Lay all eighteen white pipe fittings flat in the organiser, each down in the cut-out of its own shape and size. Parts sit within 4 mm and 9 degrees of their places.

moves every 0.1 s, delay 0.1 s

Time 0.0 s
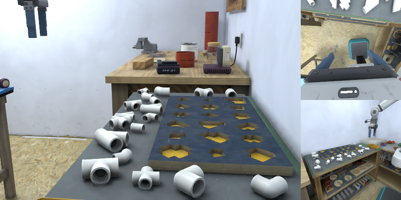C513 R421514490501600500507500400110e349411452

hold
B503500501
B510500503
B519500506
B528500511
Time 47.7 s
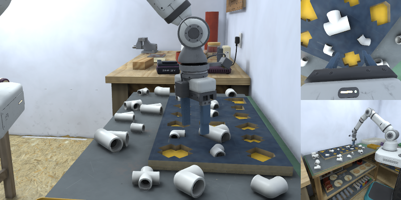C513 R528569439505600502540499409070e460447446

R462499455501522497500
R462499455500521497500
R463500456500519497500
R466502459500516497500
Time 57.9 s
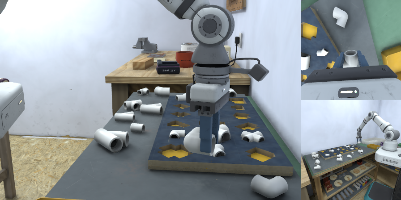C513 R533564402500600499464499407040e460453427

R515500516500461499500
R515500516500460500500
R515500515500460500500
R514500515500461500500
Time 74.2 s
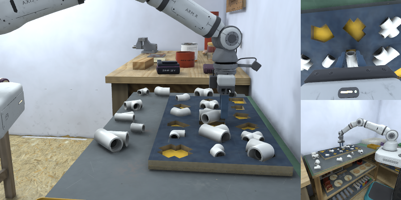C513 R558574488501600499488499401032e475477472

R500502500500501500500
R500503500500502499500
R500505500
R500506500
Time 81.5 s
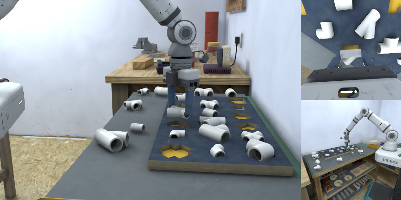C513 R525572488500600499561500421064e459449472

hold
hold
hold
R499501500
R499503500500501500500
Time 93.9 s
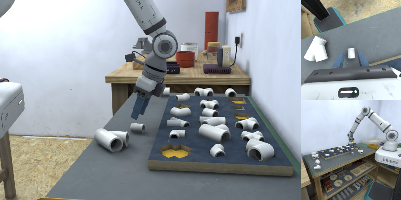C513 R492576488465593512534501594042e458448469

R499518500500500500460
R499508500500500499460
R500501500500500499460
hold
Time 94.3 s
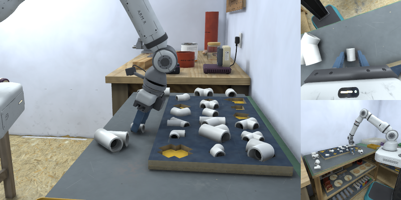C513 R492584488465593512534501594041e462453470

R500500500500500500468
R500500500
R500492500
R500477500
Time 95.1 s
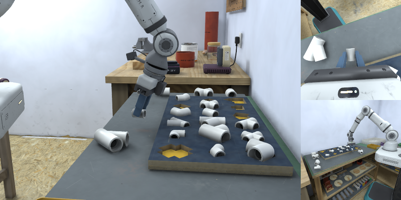C513 R494570491466593513537500593027e456445470

R536495545500532501500
R536500545501537500500
R535501543501539499500
R535501541500539499500
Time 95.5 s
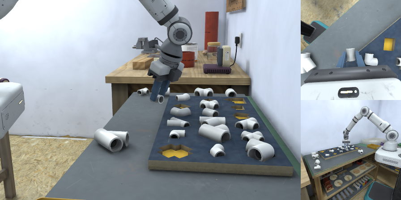C513 R509565509473593526573501569027e458449475

R536500541500539499500
R536501541501539500500
R536500541501539499500
R536501540500540499500
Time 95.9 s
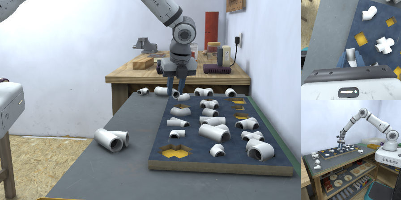C513 R524565527493593536598501517027e460454481

R536501539500540499500
R536501538500539499500
R536501539500538499500
R537501541500537499500
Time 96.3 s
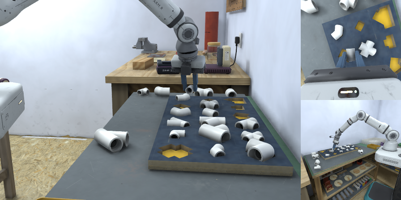C513 R540565544515593534591500459027e461461490

R537504541500532499500
R534511538500521499500
R524519528501511499500
R512524514501505499500
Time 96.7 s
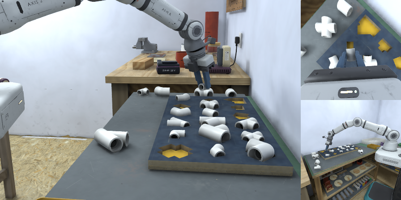C513 R556567561528593523565500424027e464481502

R503520504
R500511500
hold
hold
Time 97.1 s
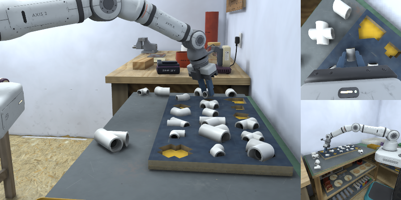C513 R559575564530593523561500421027e466492505

hold
R500501500500499500500
R500503500
R500504500
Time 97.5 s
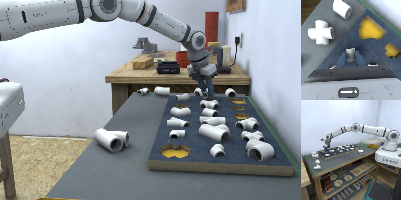C513 R559575564530593523562500421027e466492505

R500505500
R500505500
R500505500
R499504500
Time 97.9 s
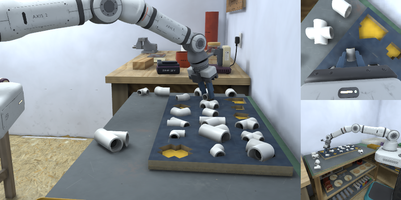C513 R559577564530593523562500421027e466494505

R499504500
hold
hold
hold
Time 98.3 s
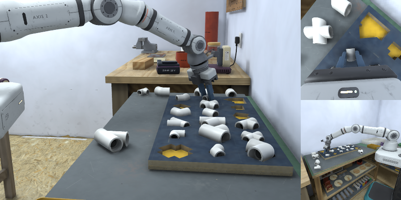C513 R559579564530593523562500421027e467495505

R500499499500500500510
hold
hold
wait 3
R500492500
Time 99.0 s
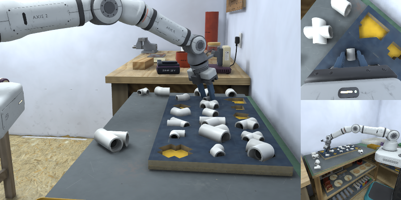C513 R559579564530593523562500421037e467495505

R500479500
R496464498498500503500
R489453494494500508500
R478454487489500514500
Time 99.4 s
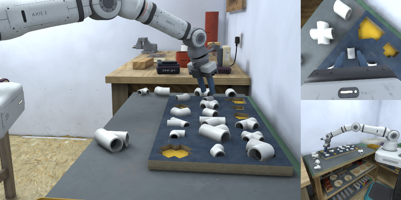C513 R558570564528593522562500421037e466490504

R465465478486500518500
R461478475486500517500
R466485479490499512500
R477491486494500507500
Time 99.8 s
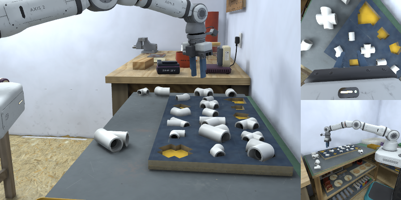C513 R546555556507600505562500421037e464483504

R489496493
hold
R499501500500500501500
hold
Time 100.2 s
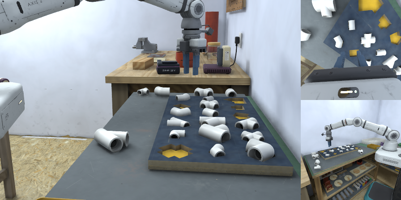C513 R540553552501600500562500421037e462477504

R500500499
hold
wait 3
B501500495
B505500482
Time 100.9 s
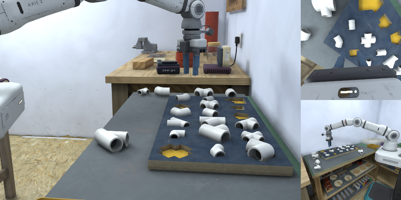C513 R539553552500600500562500421037e462478504

R501500499 B509500462
R503501498 B513499442
B515498428
R500500499 B515497423
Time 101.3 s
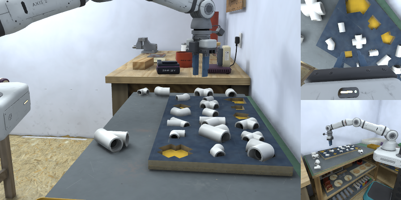C513 R550553541500600500556500417037e469478498

R500500498 B513495427
B510492441
R499499501 B506490467
hold
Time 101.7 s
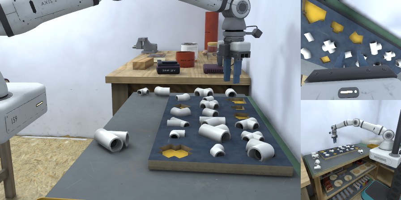C513 R570553509500600500540500408037e483478482

R497498505
hold
hold
hold
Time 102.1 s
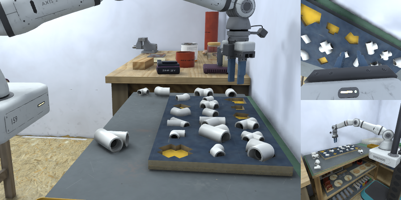C513 R571552508500600500539500408037e483478481

hold
hold
hold
hold
R491501514500498500518 B500500500
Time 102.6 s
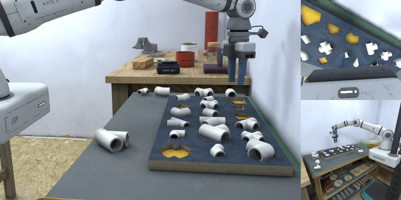C513 R571553508500600500539500408037e483478481

R481503529499496500500
R474503541498489499500
R470503548498482498500
R468504550497475498500
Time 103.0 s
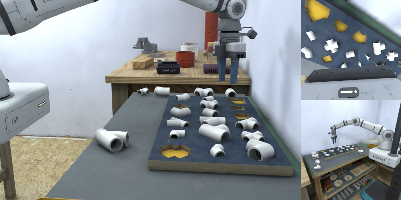C513 R564554519500600499547499412052e480474487

R468505551497469497500
R468505551497467497500
R468505551497467496500
R468505552498468496500
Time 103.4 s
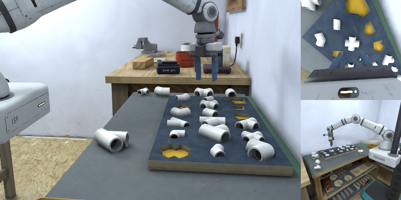C513 R550556541506600495580492440055e471469499

R468504552499468496500
R469504552499467495500
R469505552500467495500
R468505553500467495500
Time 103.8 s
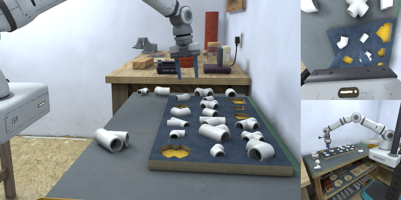C513 R537558564515599497598485486055e462467511

R468505553501467495500
R468506553502468496500
R468507552502470496500
R469509550502475497500
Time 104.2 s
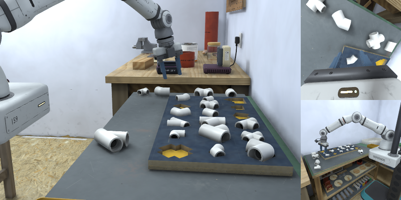C513 R523561588521598507591478534055e453468520

R472513546502482498500
R479519534501490499500
R487521522501495499500
R494513510
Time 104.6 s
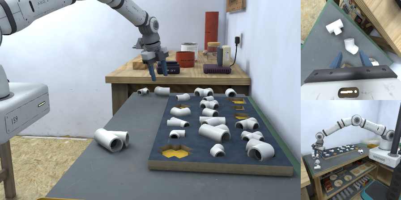C513 R511567607521597515577474558055e448476529

R498504502
hold
hold
R503515502
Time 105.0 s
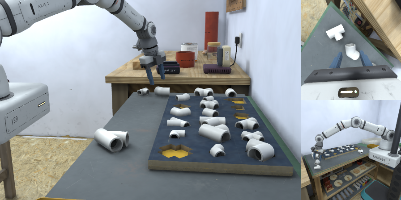C513 R509570610521596516576473559055e447479531

R505529505
R505531505
R504522504500500500460
R502511502500500500460
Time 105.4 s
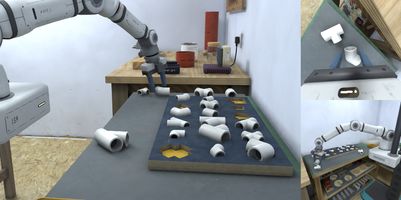C513 R511580612521597516576474559055e449488532

R500503500500500500460
R500500500500500500460
R500499500500500500490
R500500500500500500490
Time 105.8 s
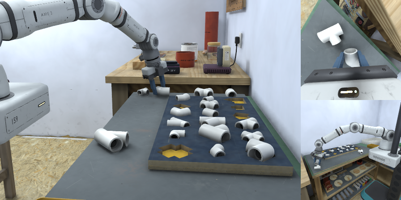C513 R512582612521597515576474559041e450491533

R500497500500500500490
R500484500
R501469498
R506459490500501500500
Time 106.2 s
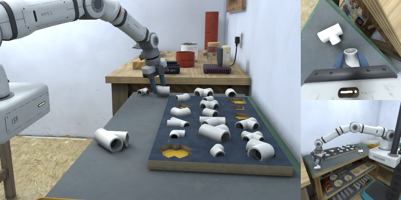C513 R512580612521597515576474559041e449489533

R514459480500503500500
R523473467500507500500
R531490456500511500500
R534498451500515500500
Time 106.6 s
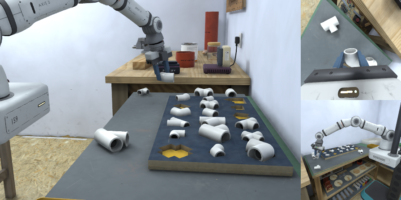C513 R518565603522596515579474555041e451476527

R534499451500519500500
R533499451499520500500
R534500451499521500500
R534501450500521500500
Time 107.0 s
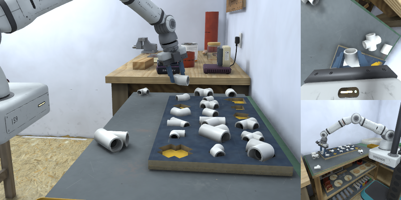C513 R532564582525596509591474532041e458470517

R534500450500520500500
R533499451499520500500
R533499451499521500500
R533500451500521499500
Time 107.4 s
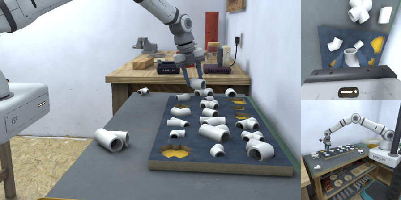C513 R547564560526597501597474503041e465469508

R533500451500520499500
R533500451500520500500
R533500451500520500500
R533500451499517500500
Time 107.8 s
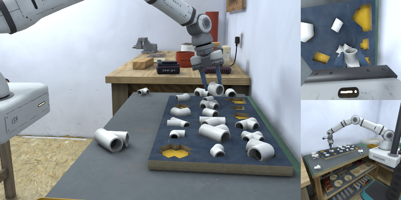C513 R561564538525596493592474472041e473472499

R532501452499514500500
R528508458500509500500
R523515467500505499500
R513520481
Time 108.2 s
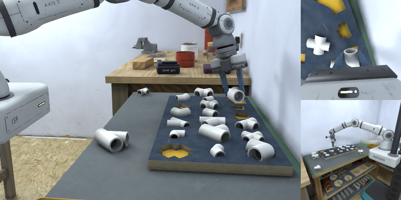C513 R575566517523597487585474453041e481480490

R504521494
R500513500
R499504501
hold
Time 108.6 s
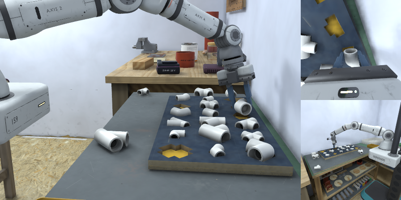C513 R579574513523596486584473452041e483487488

hold
hold
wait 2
R500499501
hold
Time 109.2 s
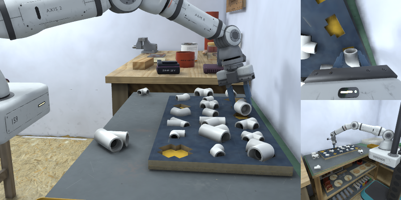C513 R578574513523596487584473452041e483486489

hold
hold
R499501500
R499504500
R500506500
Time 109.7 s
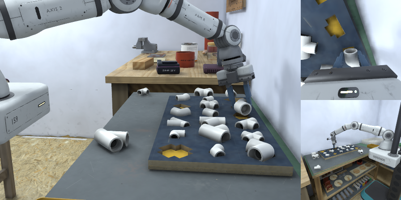C513 R578574513523596487584473452041e483487489

R500506500
R500505499
R499504500
R500503500
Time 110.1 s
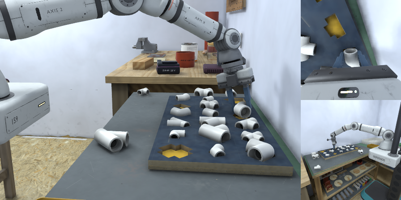C513 R578576513523596487584473452041e484488489

hold
R500500500
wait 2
R500500500500500500510
hold
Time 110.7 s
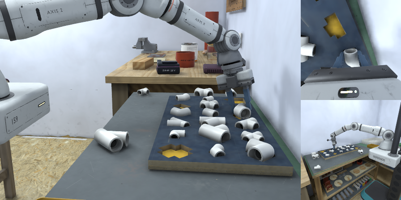C513 R578578513523596487584473452041e484489489

hold
hold
hold
hold
R499492500
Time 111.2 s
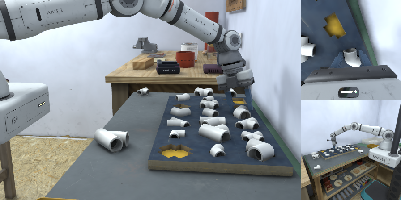C513 R578578513523596487584473452051e484489489

R500479500
R496465499501500502500
R488455498503500506500
R476456495506500511500
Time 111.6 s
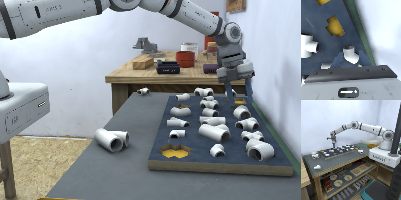C513 R578569513522597487584474452051e483484488

R462467491508500514500
R458479489508500514500
R464486491505500510500
R476493494503500506500
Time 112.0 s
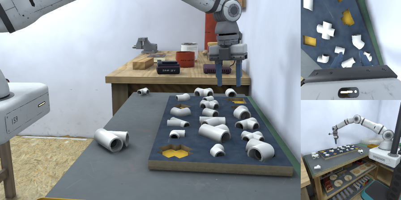C513 R564554510505600498587494450051e478466482

R489498497
hold
hold
hold
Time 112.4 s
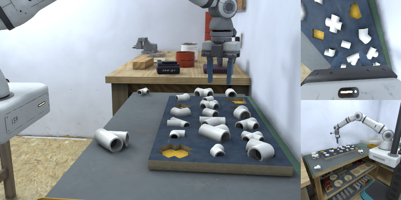C513 R557553508500600500587500450051e475461481

B496500500
B485500500
R498498500 B472500500
B462500500
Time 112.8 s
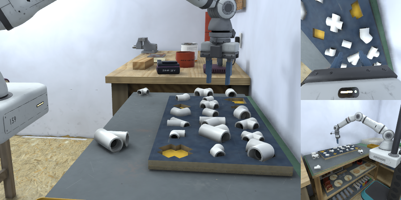C513 R555553508499600500587501450051e473461481

B459500499
B464500499
B475500499
B488500501
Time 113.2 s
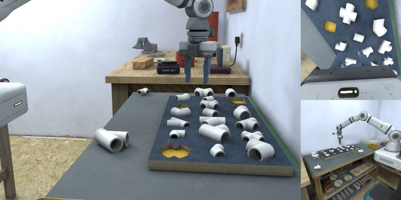C513 R538552510500600500587500450051e456461482

B496500509
B499500525
R499499501 B500500545
R498499503 B501502562
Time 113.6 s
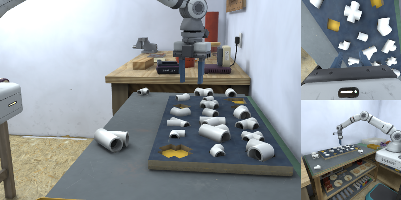C513 R534553513500600500588500452051e453461484

R500501502 B501503576
B503504587
R499499501 B503506590
B504509586
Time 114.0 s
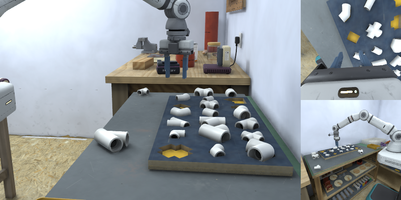C513 R522553539500600500594500466051e446461497

B504511577
B504514558
R502501499 B502515537
R501499498
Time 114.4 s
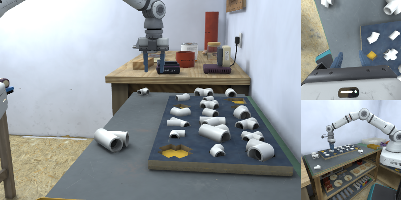C513 R504553568500600500599500485051e438461512

R502500497 B505519495
B513519477
R501500500 B522518452
R502501500 B528516425
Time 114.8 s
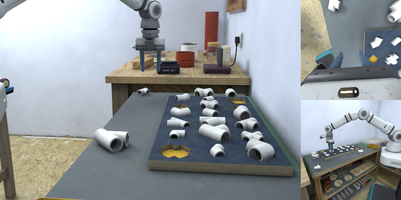C513 R502552572500600500599500488051e438461515

R503501498500501500500 B531515403
R502500498 B533513390
R501500498 B531510389
R500500499 B527508396
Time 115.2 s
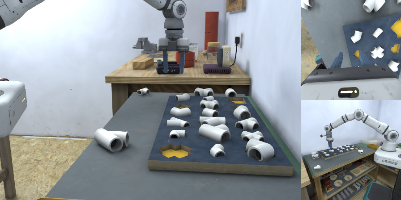C513 R528553558500600500597500476051e457461509

B521505413
R499499500 B513502439
R498499502
hold
